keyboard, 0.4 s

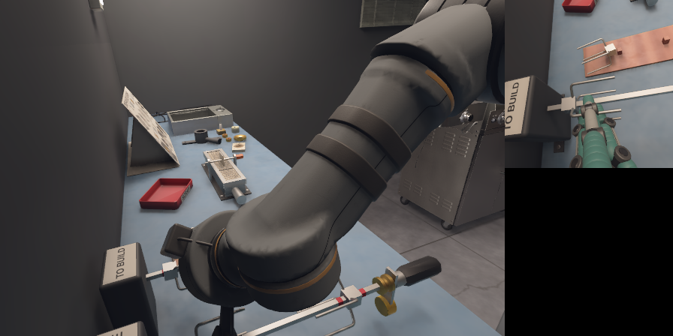R -117 339 362, -45 64 62, 66 -23 72, 7. Base. Camera 448, -2 42 91, 100 5 0

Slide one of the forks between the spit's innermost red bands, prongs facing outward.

> d7 w3 x7
